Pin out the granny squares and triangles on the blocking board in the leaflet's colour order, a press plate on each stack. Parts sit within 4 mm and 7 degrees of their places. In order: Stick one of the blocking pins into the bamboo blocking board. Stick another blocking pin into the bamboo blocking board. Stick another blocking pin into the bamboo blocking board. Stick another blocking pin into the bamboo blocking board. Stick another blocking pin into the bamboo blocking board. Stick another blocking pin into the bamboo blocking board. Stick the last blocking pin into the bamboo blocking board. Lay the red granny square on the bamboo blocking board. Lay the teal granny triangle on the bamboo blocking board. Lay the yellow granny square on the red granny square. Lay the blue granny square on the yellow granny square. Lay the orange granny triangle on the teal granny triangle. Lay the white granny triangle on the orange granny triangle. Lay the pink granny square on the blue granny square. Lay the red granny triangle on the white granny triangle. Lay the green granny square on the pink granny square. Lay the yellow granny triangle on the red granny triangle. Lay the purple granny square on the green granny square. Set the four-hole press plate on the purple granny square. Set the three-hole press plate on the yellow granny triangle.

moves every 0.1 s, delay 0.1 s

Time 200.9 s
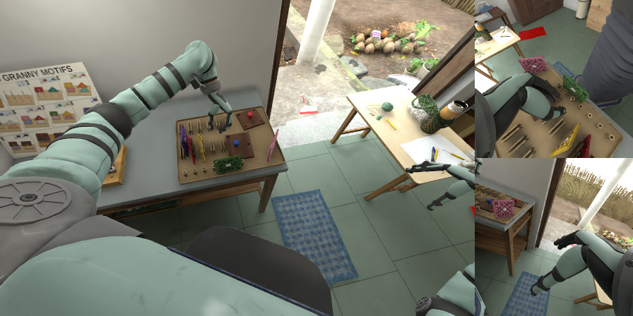C558 R611611292458591500501500600081t513490603i518589604m503590605e592614225 L486615348466582454406467511018t513476604i518445605m503446605e427579322 E520554

L560498503505511487500
L559500503505510486500
L557503502506510486500
L555505501507511486500
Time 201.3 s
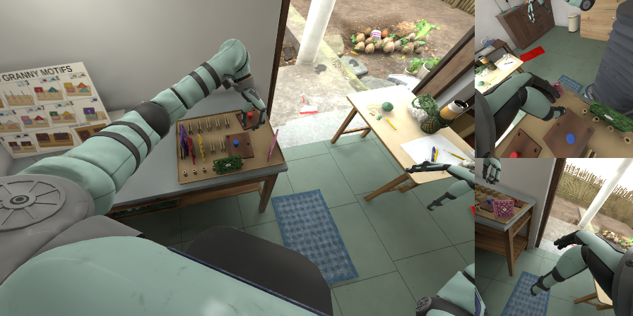C558 R611611292458591500501500600081t513490603i518589604m503590605e592614225 L509615350474589463404482524018t513476604i518445605m503446605e444580324 E520554

L546508500507511487500
L534511499506509488500
L518513497505506491500
L505513497503504494500
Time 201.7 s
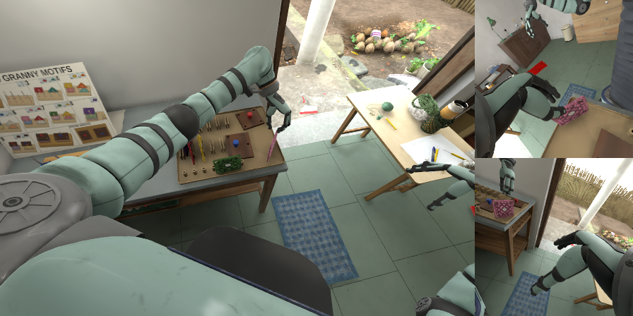C558 R611611292457590500501500600081t513490603i518589604m503590605e591614225 L529621350487596475408498538018t513476604i518445605m503446605e463581321 E520554

L499509498
L498503498501500499500
hold
hold
